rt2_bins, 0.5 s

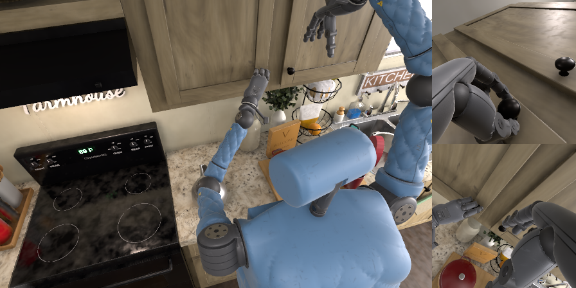R 396 -169 858, 0 0 -100, 100 -1 0, 96, tips 17 -13 122, 29 106 124, 6 107 125, -18 107 121. L 626 -95 652, 91 -41 -5, 9 34 -94, 14, tips 17 -24 124, 25 -65 125, 6 -44 75, -13 -40 67. Camera -242 294 1176, 70 -14 -70, -25 -97 -5

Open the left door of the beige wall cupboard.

0 128 128 128 128 128 128 0 128 128 128 128 128 128 128 128 128 128 128 128 128 128 128 128 128 128 255 130 108 120 127 147 119 128 128 124 128 128 124
